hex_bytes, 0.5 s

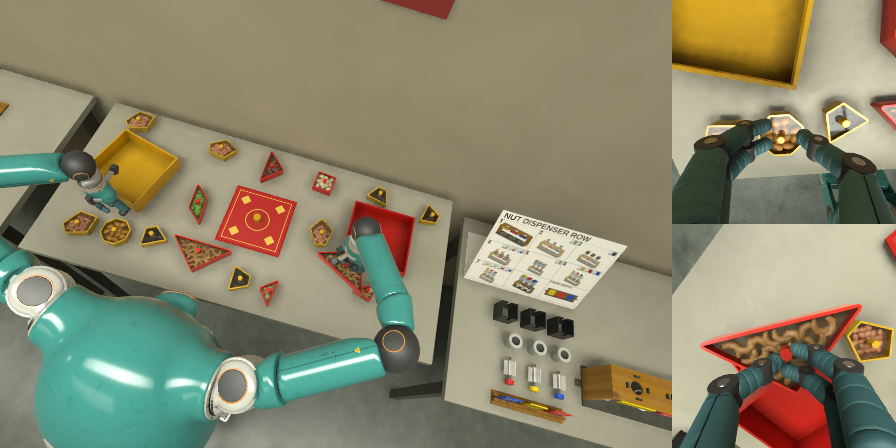R 196 1093 393, -1 100 -1, -58 1 81, 0, tips 0 -9 145, 12 14 147, -12 3 143. L -500 1102 530, 0 100 1, 93 0 -37, 26, tips 0 22 146, 12 -21 146, -12 -20 146. Base. Camera 1208, 13 89 43, 99 -14 0

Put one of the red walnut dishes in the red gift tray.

456A497F27E97F0FA6FFF8007E180880082480F80081F815800800800800800800CB7800800800800800800800800800800800800
